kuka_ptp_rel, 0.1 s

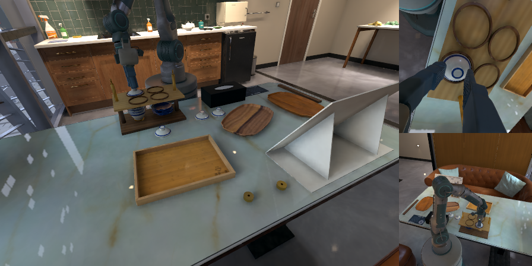R joints 70 3 131 16 40 23, 203 -352 909, 20 -5 -98, 95 -25 21, 40. Torso joints 56. Base. Camera 988 -703 1187, -60 57 -56, 71 71 -3

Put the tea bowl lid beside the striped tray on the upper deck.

PTP_REL {A1 -1.21, A2 -2.87, A3 0.02, A4 -0.88, A5 2.63, A6 1.79}
GRIP(45.1)
